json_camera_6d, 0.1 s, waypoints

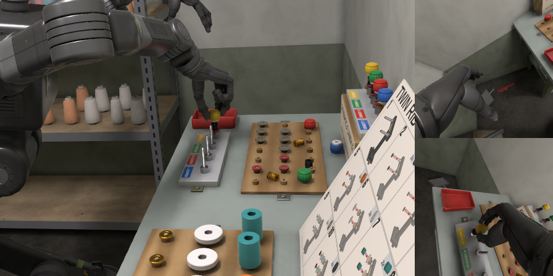R 13 -62 1246, 10 91 41, 77 -33 55, 23, tips 15 28 125, 24 66 126, 6 66 126, -10 40 66, -21 39 59. L -56 -315 1563, 7 92 39, -99 11 -8, 96, tips 15 12 123, 21 -106 124, 4 -106 125, -13 -107 122, -28 -104 102. Base. Camera 508, -7 -92 -39
{"right": {"position": [0.013, -0.062, 1.246], "rotation": [-0.632, -0.257, 0.731, 0.769, -0.329, 0.548], "gripper": 0.023, "thumb": [0.015, 0.028, 0.125], "index": [0.024, 0.066, 0.126], "middle": [0.006, 0.066, 0.126], "ring": [-0.010, 0.040, 0.066], "little": [-0.021, 0.039, 0.059]}, "left": {"position": [-0.056, -0.315, 1.563], "rotation": [0.118, 0.377, -0.919, -0.991, 0.109, -0.083], "gripper": 0.096, "thumb": [0.015, 0.012, 0.123], "index": [0.021, -0.106, 0.124], "middle": [0.004, -0.106, 0.125], "ring": [-0.013, -0.107, 0.122], "little": [-0.028, -0.104, 0.102]}, "base": [0.000, 0.000, 0.000]}

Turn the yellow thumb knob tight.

{"right": {"position": [0.013, -0.062, 1.246], "rotation": [-0.288, -0.351, 0.891, 0.952, -0.207, 0.226], "gripper": 0.005, "thumb": [0.019, 0.057, 0.113], "index": [0.022, 0.049, 0.120], "middle": [0.005, 0.052, 0.119], "ring": [-0.010, 0.040, 0.063], "little": [-0.020, 0.039, 0.056]}, "left": {"position": [-0.056, -0.315, 1.564], "rotation": [0.118, 0.377, -0.919, -0.991, 0.110, -0.082], "gripper": 0.096, "thumb": [0.015, 0.012, 0.123], "index": [0.021, -0.106, 0.124], "middle": [0.004, -0.106, 0.125], "ring": [-0.013, -0.107, 0.122], "little": [-0.028, -0.104, 0.102]}, "base": [0.000, 0.000, 0.000]}
